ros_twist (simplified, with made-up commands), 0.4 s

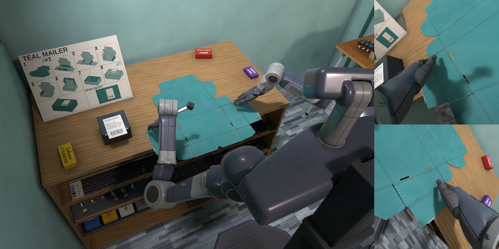R 506 -155 854, -27 -13 -95, 87 40 -30, 28, tips 56 104 74, 26 141 100, 4 152 104, -17 145 97, -40 122 85. L 503 273 852, -31 -2 -95, -95 -7 31, 28, tips 55 -104 74, 27 -141 100, 4 -153 103, -18 -145 97, -40 -123 85. Base. Camera -250 533 1839, 60 -28 -75, -41 -91 1

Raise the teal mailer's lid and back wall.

right_twist: {linear: {x: 0.052, y: -0.015, z: 0.062}, angular: {x: 0.13, y: -0.16, z: 0.16}}
right_gripper: {position: 0.028}
right_thumb: {thumb_x: 0.000, thumb_y: 0.000, thumb_z: 0.000}
right_index: {index_x: 0.000, index_y: 0.000, index_z: 0.000}
right_middle: {middle_x: 0.000, middle_y: 0.002, middle_z: -0.003}
right_ring: {ring_x: 0.000, ring_y: 0.000, ring_z: 0.000}
right_little: {little_x: 0.000, little_y: 0.000, little_z: 0.000}
left_twist: {linear: {x: -0.069, y: -0.042, z: 0.053}, angular: {x: -0.06, y: -0.19, z: -0.27}}
left_gripper: {position: 0.028}
left_thumb: {thumb_x: 0.000, thumb_y: 0.000, thumb_z: 0.000}
left_index: {index_x: 0.000, index_y: 0.000, index_z: 0.000}
left_middle: {middle_x: 0.000, middle_y: -0.005, middle_z: -0.007}
left_ring: {ring_x: 0.000, ring_y: 0.000, ring_z: 0.000}
left_little: {little_x: 0.000, little_y: 0.000, little_z: 0.000}
cmd_vel: {linear: {x: 0.000, y: 0.000}, angular: {z: 0.000}}
